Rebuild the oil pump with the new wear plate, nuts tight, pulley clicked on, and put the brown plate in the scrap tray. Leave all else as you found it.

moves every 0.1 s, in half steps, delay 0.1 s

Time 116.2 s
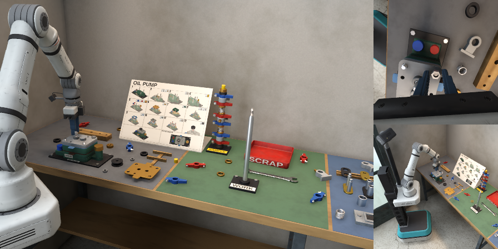C521 R384645591500600500514500599026e379523522

R500500500500614500500
R500500500500574500500
R500498500500530500500
hold
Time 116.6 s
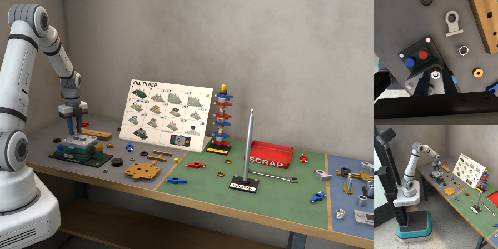C521 R384645591500600500571500570026e379523522

hold
R500500500500500500474
hold
hold
hold
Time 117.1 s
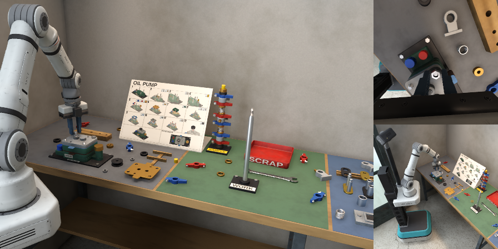C521 R384645591500600500572500570020e379523522

hold
hold
R501500498500492500500
R501500498500452500500
